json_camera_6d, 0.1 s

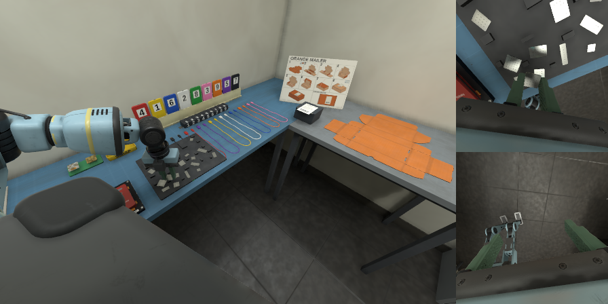R 458 204 130, 0 73 68, 88 32 -35, 110. L -225 91 633, 0 73 68, 100 -3 2, 25. Base. Head 29 43. Camera 1379, 0 -73 -68
{"right": {"position": [0.458, 0.204, 0.130], "rotation": [0.478, -0.601, 0.641, 0.878, 0.324, -0.351], "gripper": 0.110}, "left": {"position": [-0.225, 0.091, 0.633], "rotation": [-0.034, -0.684, 0.729, 0.999, -0.026, 0.022], "gripper": 0.025}, "base": [0.000, 0.000, 0.000], "head": [0.499, 0.751]}

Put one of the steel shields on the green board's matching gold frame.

{"right": {"position": [0.458, 0.204, 0.130], "rotation": [0.478, -0.601, 0.641, 0.878, 0.324, -0.352], "gripper": 0.110}, "left": {"position": [-0.266, 0.112, 0.605], "rotation": [0.064, -0.682, 0.728, 0.998, 0.045, -0.046], "gripper": 0.022}, "base": [0.000, 0.000, 0.000], "head": [0.499, 0.751]}
